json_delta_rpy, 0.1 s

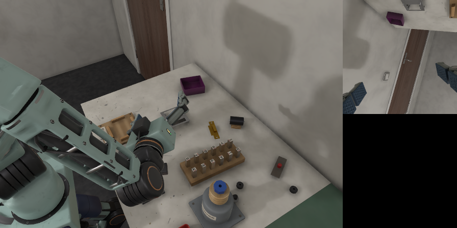R 411 44 317, 45 86 -23, -81 29 -51, 135. Base. Camera 275 -428 779, 23 66 -71, 92 -39 -6

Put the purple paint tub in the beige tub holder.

{"arm": {"position": {"x": 11.9, "y": 12.0, "z": -8.3}, "rotation": {"roll": -3.4, "pitch": -1.4, "yaw": 0.0}}}
